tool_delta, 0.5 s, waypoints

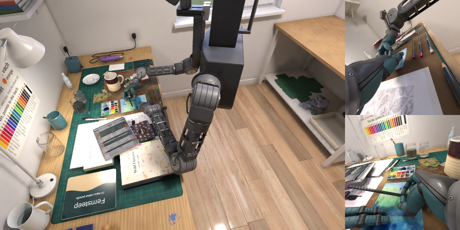R -342 919 956, 9 70 -71, -99 1 -12, 0, tips 16 36 106, 20 52 108, 6 45 63, -10 43 56. L -217 952 873, -14 97 21, 55 25 -80, 21, tips 55 -104 75, 24 -133 108, 5 -146 109, -15 -135 107. Base. Camera 1678, -3 75 67, 100 5 0

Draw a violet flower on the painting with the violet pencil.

R503500503500500500500t504518489i503484488m500499500r500500500 L501507509494500500485t500500500i500509507m500502502r500503503 B500500500
